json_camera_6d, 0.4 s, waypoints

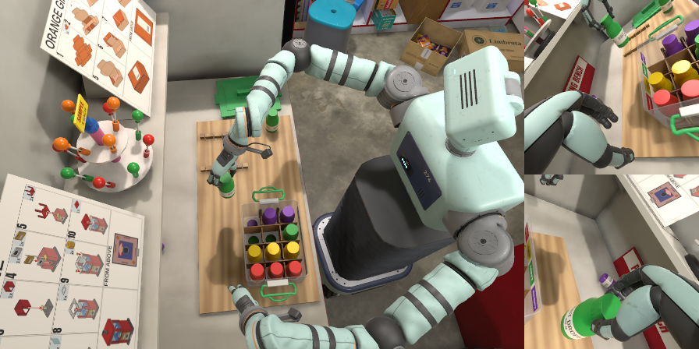R -104 13 951, -1 44 90, -77 56 -29, 30, tips 13 17 104, 17 60 105, 3 60 105. L -41 318 840, -1 44 90, 62 71 -34, 40, tips 12 -13 105, 18 -65 106, 4 -66 105. Base. Camera 1109, 1 -44 -90
{"right": {"position": [-0.104, 0.013, 0.951], "rotation": [0.633, 0.699, -0.333, -0.774, 0.563, -0.290], "gripper": 0.030, "thumb": [0.013, 0.017, 0.104], "index": [0.017, 0.060, 0.105], "middle": [0.003, 0.060, 0.105]}, "left": {"position": [-0.041, 0.318, 0.840], "rotation": [0.783, -0.554, 0.283, 0.622, 0.707, -0.336], "gripper": 0.040, "thumb": [0.012, -0.013, 0.105], "index": [0.018, -0.065, 0.106], "middle": [0.004, -0.066, 0.105]}, "base": [0.000, 0.000, 0.000]}

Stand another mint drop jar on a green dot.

{"right": {"position": [0.022, 0.107, 0.908], "rotation": [0.634, 0.696, -0.336, -0.773, 0.566, -0.287], "gripper": 0.015, "thumb": [0.013, 0.028, 0.102], "index": [0.017, 0.052, 0.103], "middle": [0.004, 0.057, 0.104]}, "left": {"position": [-0.041, 0.319, 0.840], "rotation": [0.783, -0.554, 0.284, 0.622, 0.707, -0.336], "gripper": 0.040, "thumb": [0.013, -0.012, 0.105], "index": [0.018, -0.065, 0.106], "middle": [0.004, -0.066, 0.105]}, "base": [0.000, 0.000, 0.000]}
